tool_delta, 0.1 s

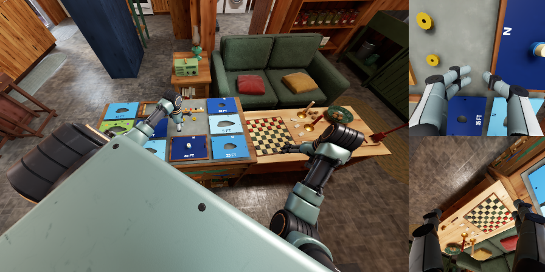R 427 580 242, 8 99 13, -85 0 53, 126, tips 0 -75 146, 12 74 147, -12 74 147. L -150 690 491, 0 100 -1, 7 -1 -100, 19, tips 0 18 145, 12 -18 146, -12 -18 146. Base. Head 32 58. Camera 757, 0 85 53, 100 0 0

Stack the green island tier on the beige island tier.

R500500500500500500500 L490477514501500500503t500502500i500500500m500499500 B500500500
